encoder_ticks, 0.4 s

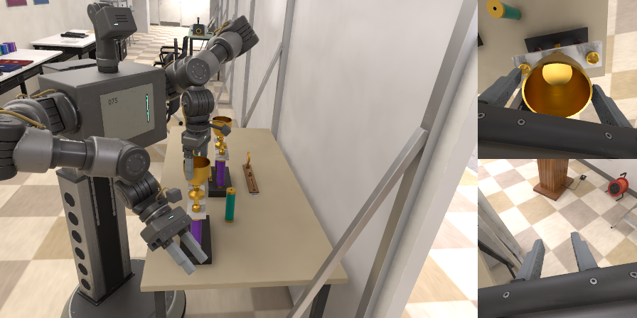R joints 111 43 -120 124 -57 -50 149, 616 -287 269, 82 -4 -57, 11 -97 22, 40. L joints 126 2 -106 116 -60 26 40, 395 12 299, 0 0 -100, 25 -97 0, 102. Torso joints 727. Base. Camera 930 -713 786, -42 79 -45, 86 50 7
3309,2536,688,3453,1403,1482,3746,40,3481,2068,837,3368,1362,2343,2503,102,727,0,0,2048

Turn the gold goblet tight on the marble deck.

3307,2536,687,3453,1404,1481,3746,40,3454,2074,870,3366,1317,2334,3095,102,727,0,0,2048
